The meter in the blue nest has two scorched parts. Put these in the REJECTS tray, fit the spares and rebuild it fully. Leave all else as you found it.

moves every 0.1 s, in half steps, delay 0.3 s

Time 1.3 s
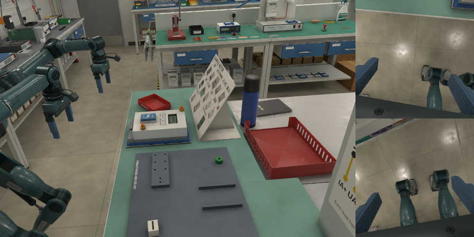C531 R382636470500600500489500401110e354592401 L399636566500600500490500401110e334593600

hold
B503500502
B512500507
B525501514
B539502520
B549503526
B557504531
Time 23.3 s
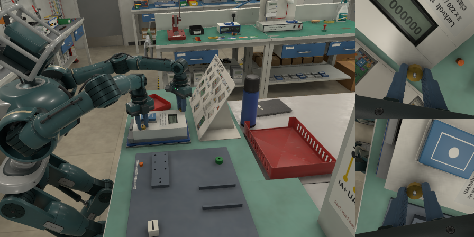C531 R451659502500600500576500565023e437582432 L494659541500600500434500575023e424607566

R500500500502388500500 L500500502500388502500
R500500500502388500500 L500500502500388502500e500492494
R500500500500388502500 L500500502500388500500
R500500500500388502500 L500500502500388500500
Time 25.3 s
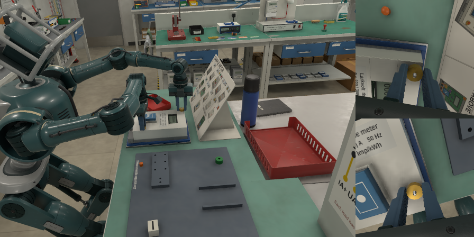C531 R451659502500600500503500400023e445603428 L494659541500600500600500503023e423600564

R500500500500432500500 L502498502500432500500
R500500500500472500510 L502498502500474500510
R500500500500496500508 L502498502500496500508
hold
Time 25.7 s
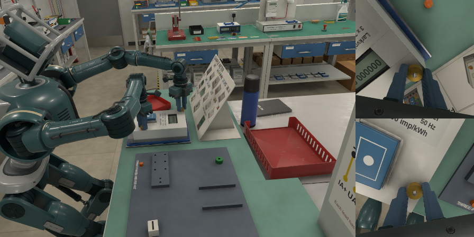C531 R451659502500600500571500429023e445606428 L494659541500600500570500571023e423599563

hold
R500500500500506500500 L500500498500508500500
R500500502500544500500 L500500498500544500500e498500500
R500500502500586500500e498488502 L500500500500586500500
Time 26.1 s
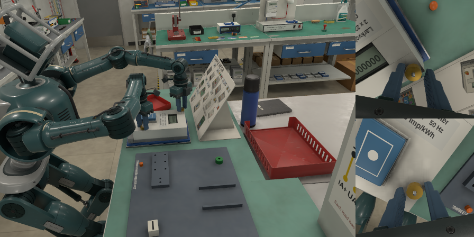C531 R451659502500600500574500433031e446607428 L494659542500600500567500575031e423598563

R500500500500608500500 L500500500500608500500
R500498500500612500500 L498500500500612500500
R500500498500612500500e496484498 L498502500500612500500e500504504
R500500500500612500500 L500502500500612500500
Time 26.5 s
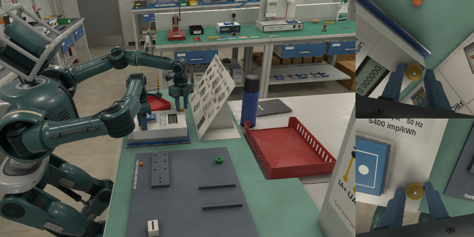C531 R451659502500600500542500409031e445606428 L494658541500600500591500542031e423599563

R500500500500612500500 L500500500500612500500
R500500500500612500500 L500500500500612500500
R500500500500612500500 L500500500500612500500e500504502
R498500500500612500500 L500500500500612500500
